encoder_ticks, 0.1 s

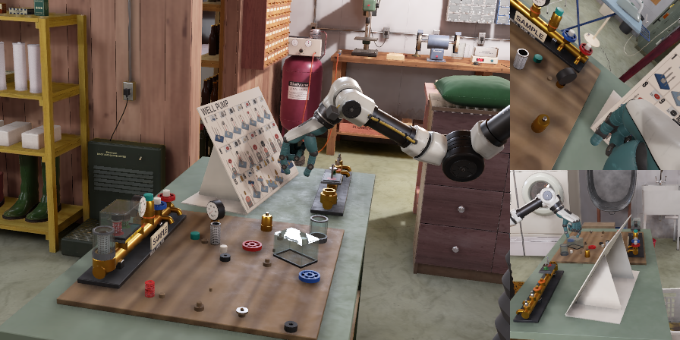R joints 25 31 93 20 -82 17, 539 -442 1033, 0 0 -100, 95 -31 0, 19, tips 15 23 125, 15 70 125, 6 43 74, -10 40 66, -21 39 60. Torso joints 446. Base. Camera 795 1098 1482, -9 -96 -28, -100 8 4
2332,2400,3103,2272,1113,2244,19,15,23,125,15,70,125,6,43,74,-10,40,66,-21,39,60,446,0,0,2048

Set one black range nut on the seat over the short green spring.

2381,2339,3071,2272,1108,2139,19,15,22,125,15,70,125,6,44,74,-10,40,65,-21,39,59,446,0,0,2048
